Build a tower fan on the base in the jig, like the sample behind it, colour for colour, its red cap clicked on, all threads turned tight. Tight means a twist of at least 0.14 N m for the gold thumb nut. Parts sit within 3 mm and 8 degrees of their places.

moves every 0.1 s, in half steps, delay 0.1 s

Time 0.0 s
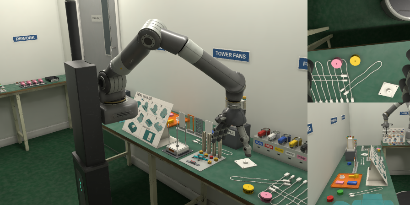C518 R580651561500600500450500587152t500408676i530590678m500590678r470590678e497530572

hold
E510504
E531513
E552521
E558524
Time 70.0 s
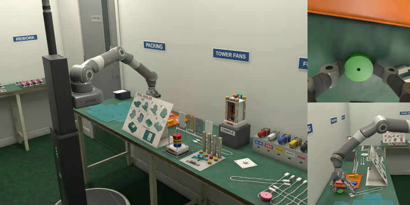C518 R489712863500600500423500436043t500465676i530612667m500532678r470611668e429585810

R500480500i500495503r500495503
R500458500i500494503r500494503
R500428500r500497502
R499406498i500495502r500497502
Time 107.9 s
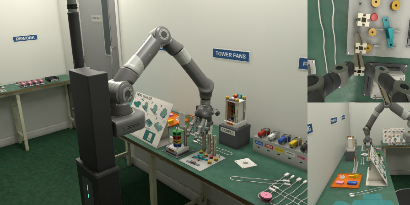C518 R567686678496600497425495434010t500482675i530609670m500516678r470609668e505543673

R500474500i500498501r500492505
R501458498i500495503r500492505
R501446498i500494503r500492504
R488436498
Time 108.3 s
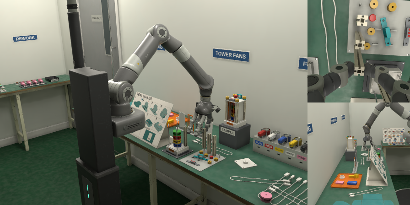C518 R567679678496600497425495435010t500482675i530605672m500516678r470600674e503540672

R466428495i500496502
R446426492500502500500i500495502r500498501
R430428489
R422430488i500496502
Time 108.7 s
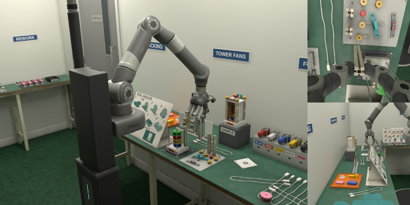C518 R561666677497600497424496435010t500482675i530600674m500516678r470596676e492529667

R420430487499502502500i500497501
R420430487
R422432486
R424436487497502501500
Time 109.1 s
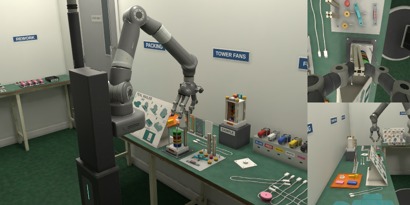C518 R541648674497600498423496436010t500482675i530595676m500516678r470595676e474515654

R428442488
R442462491
R464488494
R482502498499502502500
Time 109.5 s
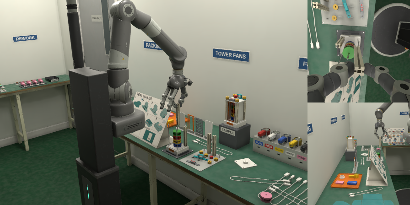C518 R527638671497600497423496436010t500482675i530595676m500516678r470595676e463507636

hold
R498500499
hold
hold
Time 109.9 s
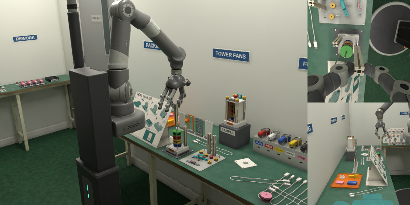C518 R525638671497600497422496437010t500482675i530595676m500516678r470595676e462507634

R500502500
R500506500500498500500
R501510503499496502500
R501510503497496501500
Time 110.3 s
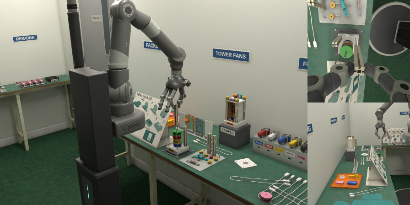C518 R525639671496600497423495436010t500482675i530595676m500516678r470595676e462507635

R499510502
R500510500
R500510500
R500510500
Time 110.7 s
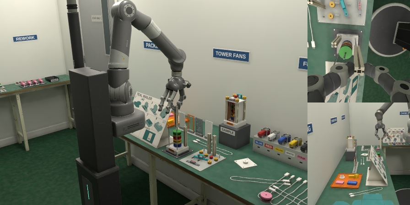C518 R526642671496600496424494435010t500482675i530595676m500516678r470595676e463508638

R500510500
R500508500
R500506500
hold
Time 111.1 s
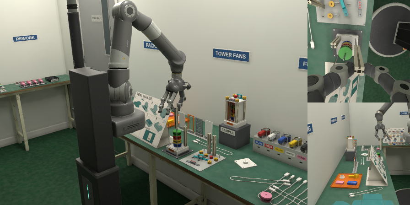C518 R526644671496600496424494435010t500482675i530595676m500516678r470595676e464508640

hold
hold
R500512500
R501526498
R500546500
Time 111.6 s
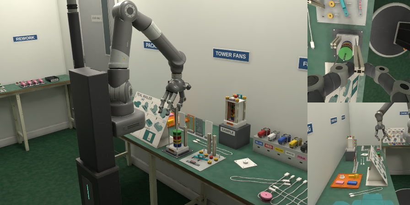C518 R526645671496600496424495435010t500482675i530595676m500516678r470595676e464509641

R500562500
R500570500
R500570500
R501570498e543528542
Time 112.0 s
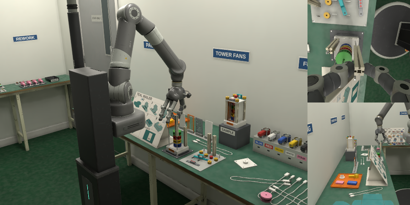C518 R526658671496600496424494435010t500482675i530595676m500516678r470595676e469513652

R501568498
R500562500502500501500
R500552500
R500536500
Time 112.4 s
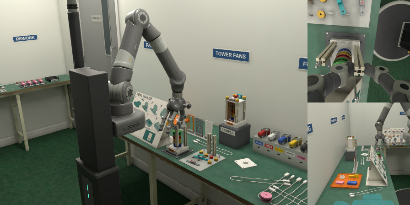C518 R526671671496600496424494435010t500482675i530595676m500516678r470595676e478520662

R500520500
R498508499
hold
hold
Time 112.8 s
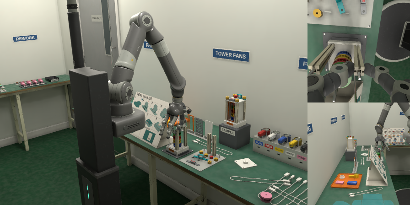C518 R526679671496600496424494435010t500482675i530595676m500516678r470595676e482523665

Rt500508497m500487495
Rt500503499m500496499
Rt500499500m500501500
Rt500498500m500502500
Rt500497500m500503500
Rt500496500m500504500
Rt500494500i500514493m500505500r500514492
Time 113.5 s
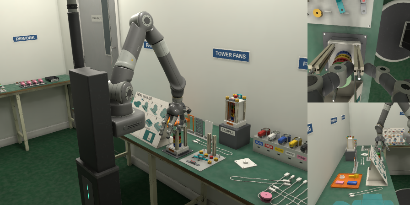C518 R526679671496600496424494435015t500479676i530595676m500518678r470595676e482523664

Rt500496500i500517491r500519489
Ri500517490r500523485
Ri500516489r500517488
Ri500513490m500501500r500511492
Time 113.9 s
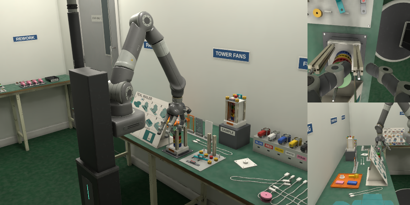C518 R525679671496600496424494435025t500475676i530610668m500523678r470612666e482523664

Ri500510492r500506495
hold
hold
R500484500t500498500m500502500
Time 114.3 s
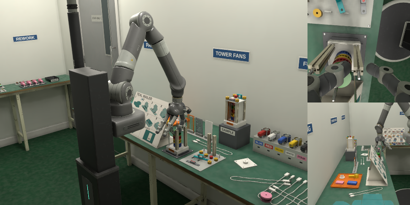C518 R526679671496600496424494435026t500475676i530623658m500524678r470622659e482523664

R502464501r500503497
R504446499m500501500r500503497
R515440499
R547458499r500503497
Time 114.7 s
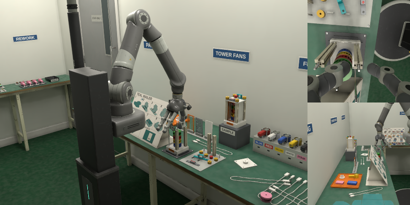C518 R526671671496600497424494435029t500473676i530624657m500525678r470619662e477519661

R581482498r500503497
R596498497500502500500r500503497
R598504498r500503497
R596506497
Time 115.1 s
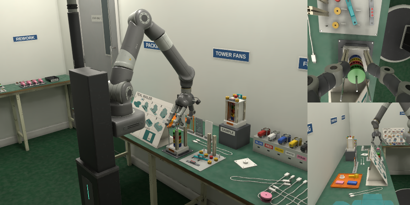C518 R541666671496600496424494436029t500473676i530624657m500525678r470617664e482521661

R596506497r500505496
R596510497r500506495
R590516497501502498500r500505496
R571534497r500505496
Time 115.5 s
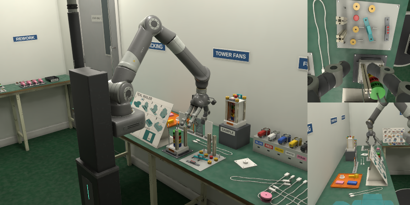C518 R562667671495600496424494436029t500473676i530624657m500525678r470618663e495530665

R545548499r500505496
R522544499r500505496
R506528500
R500512500
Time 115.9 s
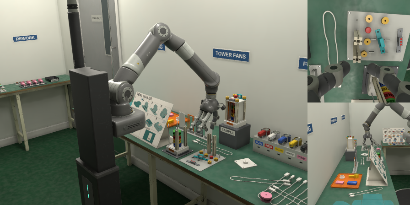C518 R574676670495600496423494436029t500473676i530624657m500525678r470623659e505539668

Rr500502498
hold
hold
R497510501
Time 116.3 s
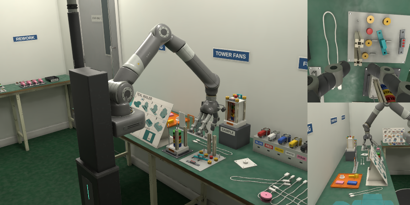C518 R574677670496600497423495436029t500473676i530624657m500525678r470623659e506540668

R497522501500502500500
R498532499e515514499
R500534500
R501526498
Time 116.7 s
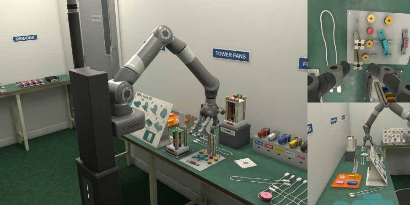C518 R574683670496600497422495437029t500473676i530624657m500525678r470623659e508542669

R500518500
R500510500
hold
hold
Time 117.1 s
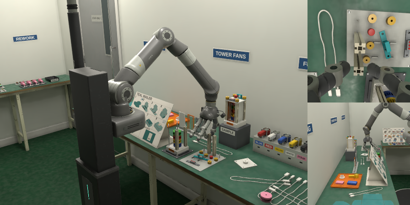C518 R574686670496600497422495437029t500473676i530624657m500525678r470623659e510544669

Rt500505500m500496500r500502498
Rm500495500
Rt500505500m500495500
Rt500505500m500495500
Rt500505500m500495500
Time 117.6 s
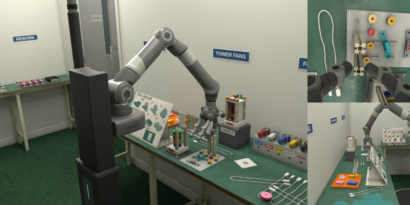C518 R574686670496600497422495437021t500477676i530624657m500521678r470622659e510544669

Rt500505500m500495500
Rt500505500m500495500
Rt500502499m500496498r500502498
Rt500506497i500495504m500489495r500499501
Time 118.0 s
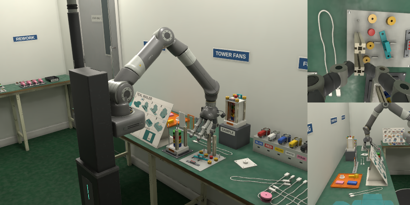C518 R574686670496600497422495437013t500481676i530624657m500517679r470622659e510544669

Rt500510495i500493506m500483492r500495504
Rt500511495i500492506m500483493r500492506
Rt500511496i500492506m500483493r500491507
Ri500492506r500492506
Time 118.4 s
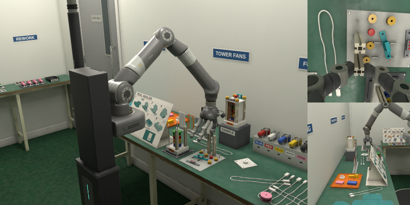C518 R574686670496600497422495437010t500482675i530617663m500516678r470616665e510544669

Ri500492505r500492505
Ri500492505
R500496500i500492505r500495503
R500482500i500492505r500493504
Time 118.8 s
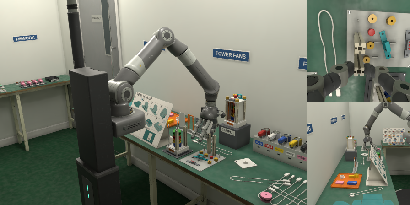C518 R574686670496600497422495437010t500482675i530607670m500516678r470606671e510544669

R500466500i500492505
R498452499i500493504
R497442501r500497501
R492428504
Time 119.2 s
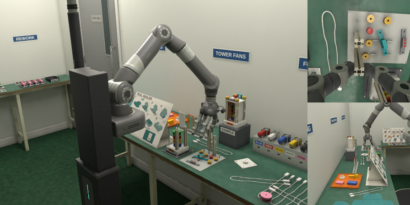C518 R573678670496600497422495437010t500482675i530598675m500516678r470600674e507540668

R483416511i500499500r500497501
R466412520r500496502
R448418529
R434430537i500498500
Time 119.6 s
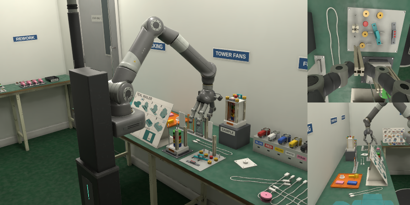C518 R570662673497600497422496437010t500482675i530596676m500516678r470597675e496530665

R428440543
R422448547
R418454548
R415458549
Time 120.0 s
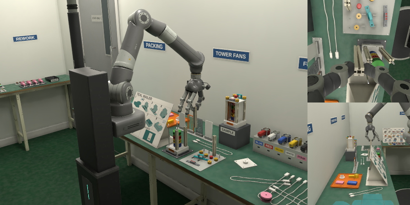C518 R554648682497600497422496437010t500482675i530594676m500516678r470595677e480520661

R418462548
R423468545e458476469
R431476540
R450492527
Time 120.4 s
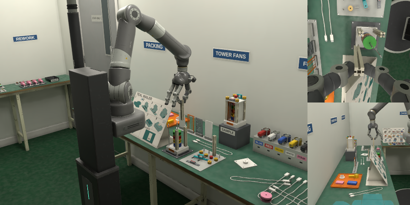C518 R534638693497600497422496437010t500482675i530594676m500516678r470595677e468514654

R471502517
R489504509
hold
hold
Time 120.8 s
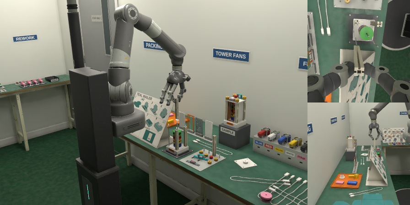C518 R528638697496600497422495437010t500482675i530594676m500516678r470595677e465512652

hold
hold
R500504500
R501508498
R501510498
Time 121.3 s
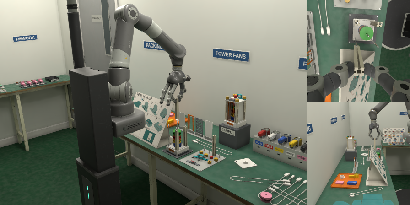C518 R528639697496600497422495437010t500482675i530594676m500516678r470595677e465513653

R500510500
R498510499
R498510499
R500510500
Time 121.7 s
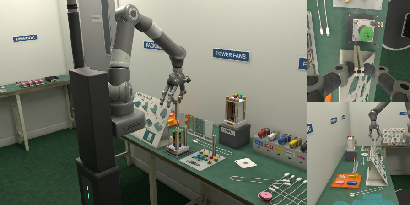C518 R528641696496600497422495437010t500482675i530594676m500516678r470595677e465513654

R500510500
R500508500
R500508500
hold
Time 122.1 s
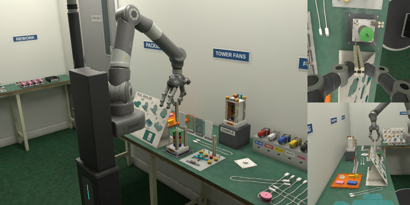C518 R528643696496600497422495437010t500482675i530594676m500516678r470595677e466514655

hold
hold
R502512501
R502526501
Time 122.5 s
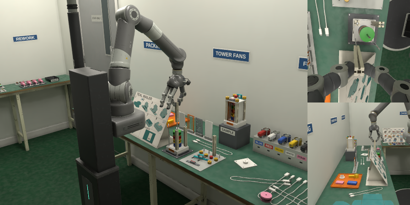C518 R528644696496600497422495437010t500482675i530594676m500516678r470595677e466514656

R502546501
R502562501
R500570500499500502500
R500570500
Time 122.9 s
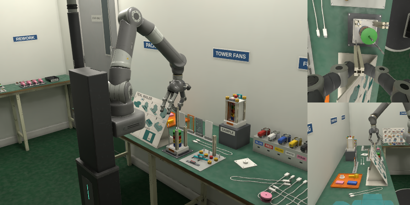C518 R529652697496600497422495437010t500482675i530594676m500516678r470595677e469518662

R501570498
R499570497
R498562499
R500552500
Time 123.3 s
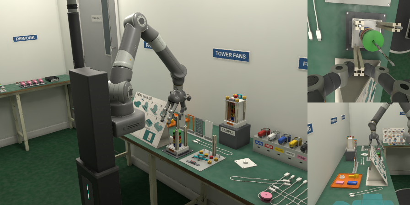C518 R528670697495600496423493437010t500482675i530594676m500516678r470595677e475525672

R500536500
R501522498
hold
R500502500
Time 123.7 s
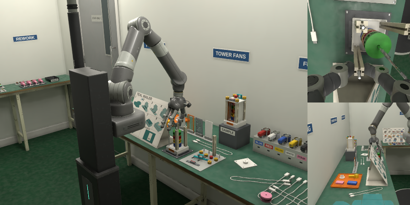C518 R529678696495600496423494437010t500482675i530594676m500516678r470595677e478530676

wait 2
Rt500508497m500487495
Rt500503499m500496499
Rt500499500m500501500
Rt500498500m500502500
Rt500497500m500503500
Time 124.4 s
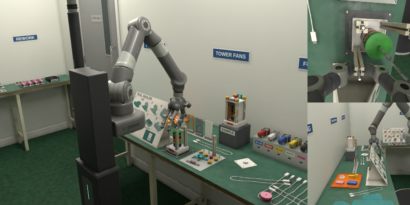C518 R529679697495600496423494437013t500481676i530594676m500517678r470595677e479530676

Rt500496500m500504500
Rt500495500i500514493m500505500r500515492
Ri500517491r500519490
Rt500497500i500521488r500517490
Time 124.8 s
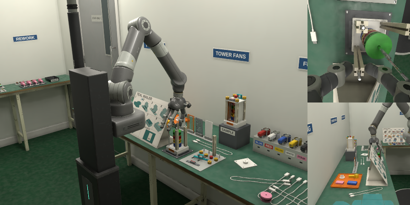C518 R529679697495600496423494437022t500477676i530601673m500522678r470602673e479530676

Ri500514490r500513490
Ri500512491r500510492
Ri500508493r500510492
Ri500506495
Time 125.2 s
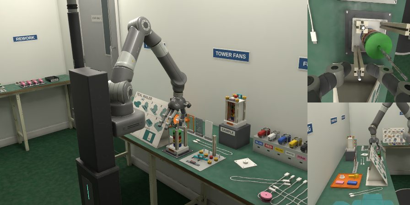C518 R529679697495600496423494437026t500475676i530620660m500523678r470620661e479530676

Rr500503497
hold
Rr500501499
hold
